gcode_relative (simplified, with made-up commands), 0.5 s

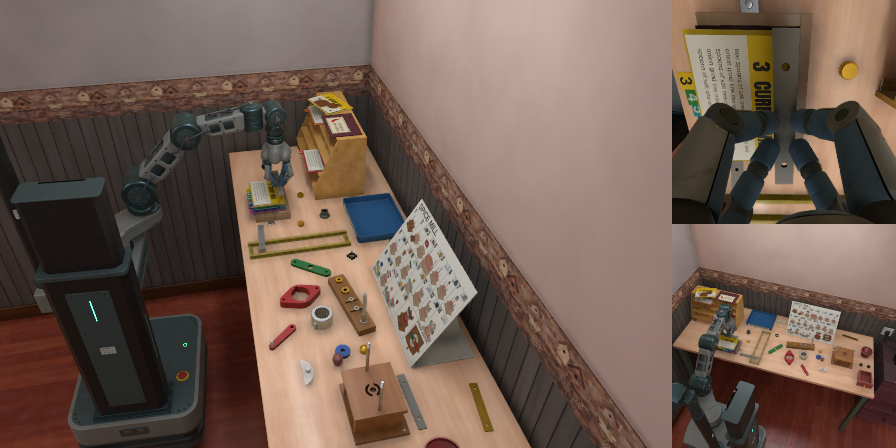R 220 -585 112, 0 0 -100, -65 -76 0, 20, tips 0 -18 158, 21 0 158, 0 20 158, -19 0 158. Base. Camera -1438 -520 1184, 78 -13 -61, -16 -99 1

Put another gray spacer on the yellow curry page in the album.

G91 G1 X-0.1 Y-3.7 Z-10.0 A0.0 B0.0 C0.0 S5.0
